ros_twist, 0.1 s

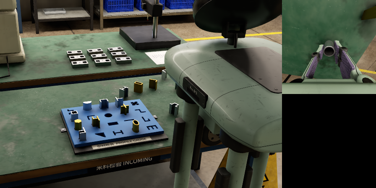R 651 -291 33, 0 0 -100, 25 -97 0, 30. Base. Camera -737 597 851, 84 -31 -44, -33 -94 4

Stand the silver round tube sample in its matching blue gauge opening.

twist: {linear: {x: 0.001, y: 0.057, z: 0.070}, angular: {x: 0.00, y: 0.00, z: 0.00}}
gripper: {position: 0.021}
cmd_vel: {linear: {x: 0.000, y: 0.000}, angular: {z: 0.00}}
